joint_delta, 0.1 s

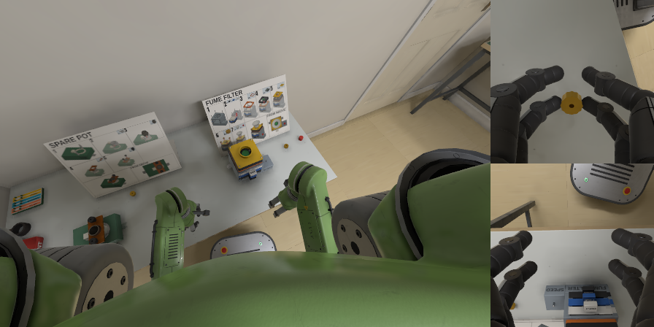R joints -3 -55 41 127 120 148 18, 231 -190 179, 1 0 -100, -26 97 0, 79, tips 18 -48 147, 18 47 146, -18 48 147, -18 -48 147. L joints -5 -41 24 115 138 122 130, 261 181 74, 0 0 -100, -97 23 0, 17, tips 19 17 146, 18 -16 147, -18 -18 147, -18 18 147. Torso joints 807. Base. Camera 91 -10 853, 44 -7 -89, -17 -99 0

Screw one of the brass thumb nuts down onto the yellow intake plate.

R501500500500500500499501t500500500i500500500m500500500r500500500 L414541537475448585538499t500500500i500500500m500506498r500494498 B500500500
